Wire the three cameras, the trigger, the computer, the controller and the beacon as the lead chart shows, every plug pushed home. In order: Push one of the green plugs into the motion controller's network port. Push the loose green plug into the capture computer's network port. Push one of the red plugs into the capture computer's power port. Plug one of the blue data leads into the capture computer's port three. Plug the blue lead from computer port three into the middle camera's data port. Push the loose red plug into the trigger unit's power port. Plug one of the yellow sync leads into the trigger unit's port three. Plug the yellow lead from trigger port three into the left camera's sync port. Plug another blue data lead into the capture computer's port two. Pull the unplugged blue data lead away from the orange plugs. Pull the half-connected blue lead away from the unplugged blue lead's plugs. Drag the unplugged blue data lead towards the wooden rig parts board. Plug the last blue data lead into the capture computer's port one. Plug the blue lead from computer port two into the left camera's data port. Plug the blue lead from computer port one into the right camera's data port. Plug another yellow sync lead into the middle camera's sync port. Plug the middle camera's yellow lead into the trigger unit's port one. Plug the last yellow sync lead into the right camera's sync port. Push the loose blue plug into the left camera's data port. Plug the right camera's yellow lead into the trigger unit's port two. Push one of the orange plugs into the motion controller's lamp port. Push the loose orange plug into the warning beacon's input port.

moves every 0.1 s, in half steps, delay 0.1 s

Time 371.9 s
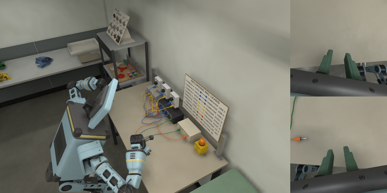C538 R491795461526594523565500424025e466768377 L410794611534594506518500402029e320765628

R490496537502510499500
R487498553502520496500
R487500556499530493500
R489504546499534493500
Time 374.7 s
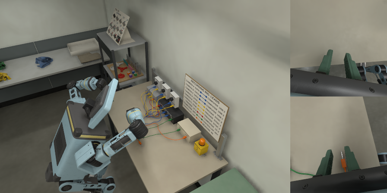C538 R479807504528578444411499455029e478732466 L410794611534594506518500402029e320765628

R483532557497526497500e446488591
R486526549499516498500e456496572
R492518531499508498500e475506542
R496510511
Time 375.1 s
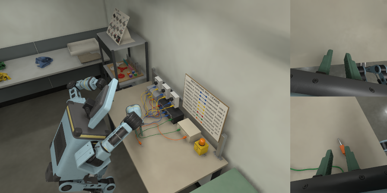C538 R476813513521576439405500468029e469732481 L410794611534594506518500402029e320765628

R500504503
hold
hold
R497508497501494502500
R496518493501488502500
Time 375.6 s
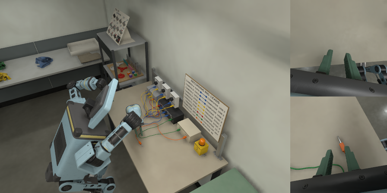C538 R476813514521577439405500467029e469732481 L410794611534594506518500402029e320765628

R495528488500478500500
R496534485500474500500
R495532488500476500500
R498528491500482500500
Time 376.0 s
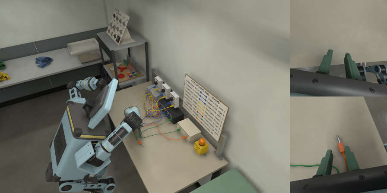C538 R475820511530577444412500453029e470733481 L410794611534594506518500402029e320765628

R501524492
R502522493500496500500
R505518493
R503516495
